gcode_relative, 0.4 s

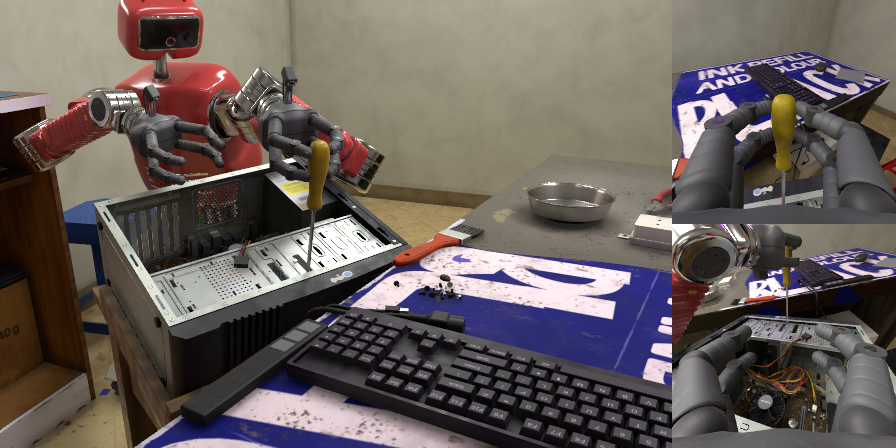R 584 411 866, 22 93 -31, 96 -27 -13, 70, tips 18 -43 146, 18 43 147, -18 43 147, -18 -43 147. L 674 680 908, 63 72 -28, 75 -66 -2, 20, tips 18 17 145, 18 -18 145, -18 -17 146, -18 17 146. Camera 1417 1043 1104, -86 -39 -33, -41 91 -2

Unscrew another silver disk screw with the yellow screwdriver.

T1 G91 G1 X-0.1 Y0.0 Z0.0 A0.0 B0.0 C0.0 S70.6
T2 G91 G1 X0.3 Y2.9 Z2.1 A-2.7 B-4.4 C-17.6 S4.6
